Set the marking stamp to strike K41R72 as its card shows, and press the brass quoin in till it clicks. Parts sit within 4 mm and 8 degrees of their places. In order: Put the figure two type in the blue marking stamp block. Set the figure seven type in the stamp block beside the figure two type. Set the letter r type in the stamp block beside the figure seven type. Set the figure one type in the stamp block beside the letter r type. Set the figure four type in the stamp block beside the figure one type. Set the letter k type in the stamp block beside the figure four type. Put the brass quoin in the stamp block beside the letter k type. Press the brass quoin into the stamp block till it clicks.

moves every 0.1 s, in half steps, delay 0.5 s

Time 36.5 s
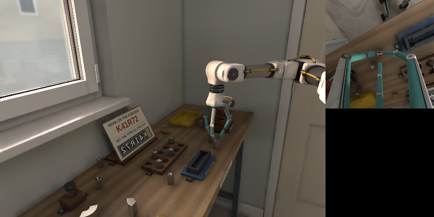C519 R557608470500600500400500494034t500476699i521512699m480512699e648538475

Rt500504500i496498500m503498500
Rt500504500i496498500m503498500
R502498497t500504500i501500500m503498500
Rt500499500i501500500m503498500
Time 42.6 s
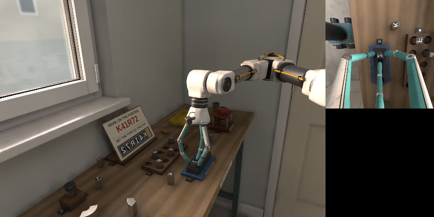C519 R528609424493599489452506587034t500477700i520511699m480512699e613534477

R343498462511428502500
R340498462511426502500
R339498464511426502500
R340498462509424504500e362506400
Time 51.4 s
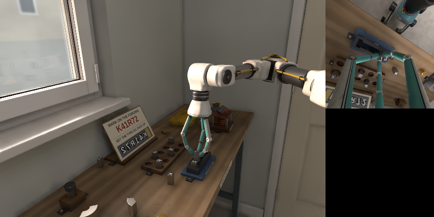C519 R531605429495600492450490414013t500491699i514506699m486506699e616536477

R497512491t500499500i501500500m499500500
Rt500499500i501501500m499501500
Rt500498500i502501500m499501500
Rt500498500i502502500m498502500
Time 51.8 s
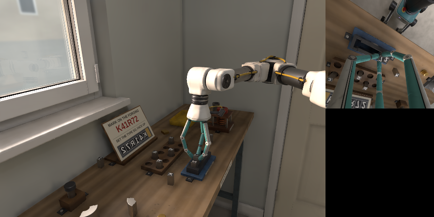C519 R531608429495600491449490415013t500491699i514506699m486506699e615538477

Rt500493500i504503500m496504500
Rt500490500i504504500m495504500
Ri502503500m498503500
Ri500502500m500501500
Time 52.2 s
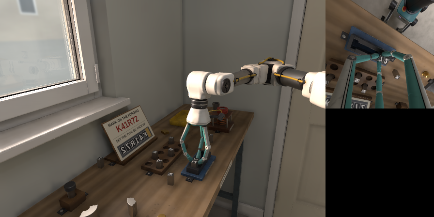C519 R530611428495600492449490415017t500490699i516506699m484506699e614539477

hold
R499492497t500498500i501501500m499501500
R501480498
R504466505501506498500e509480501
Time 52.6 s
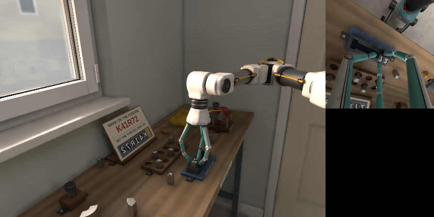C519 R530611427495600491449490415030t500481699i520510699m480510699e614539477

R510452517501514498500
R521454541502532497500
R534464568502552494500
R548480597500574493500
R558490621501590491500
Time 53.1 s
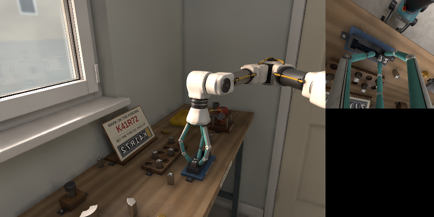C519 R530611428495600491449490415034t500477699i521512699m479512699e614539477

R566496636501602491500
R570498643504606491500e595502494
R570498643504608491500
R570498643506608492500
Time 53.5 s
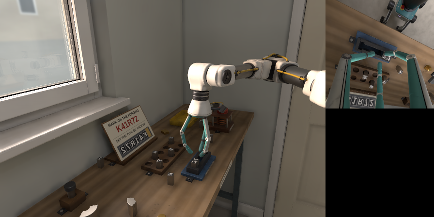C519 R532604433495600493437492422035t500477699i521512699m479512699e618536477

R566502631504600493500
R557510613506586494500
R543518587505564496500
R528522555504542498500
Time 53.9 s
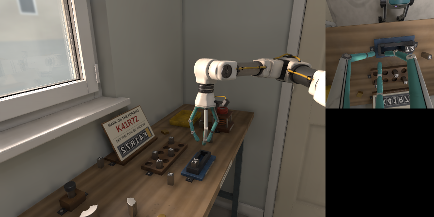C519 R542603454497600495407495464035t500477699i521512699m479512699e633537477

R516520530503524499500
hold
hold
hold
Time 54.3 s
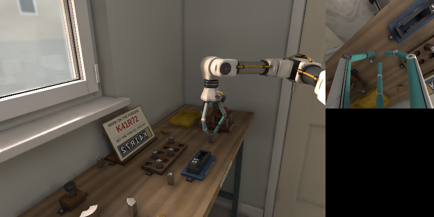C519 R552604476499600498402499519035t500477699i521512699m479512699e645538476

hold
R499502497
R499510497501500498500
R499520497
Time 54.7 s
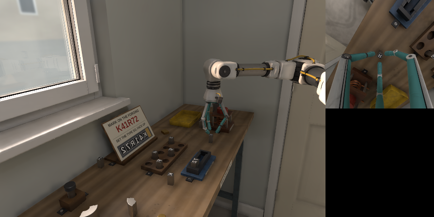C519 R556608483500600499407500537035t500477699i521512699m479512699e648539475

R499528497t500502500i498499500m502499500
R499528497t500504500i496498500m504498500
R502524497t500504500
Rt500504500i496498500m504498500
R502504497502500501500t500504500i496498500m504498500
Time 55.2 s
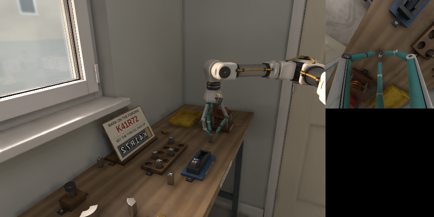C519 R556608484500600500407500538035t500477699i521512699m479512699e648539475

R499500497t500504500i496498500m504498500
Rt500504500i496498500m504498500
Rt500504500i500501500m499500500
Rt500504500i501501500m499501500
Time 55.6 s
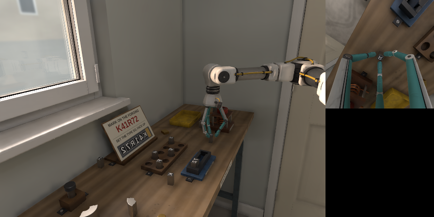C519 R556613484500600500407501538028t500480699i518510699m482510699e647540475

Rt500504501
Rt500499500i498499499m502499499
Rt500503499i493496498m508496498
Rt500507497i488493496m513493496
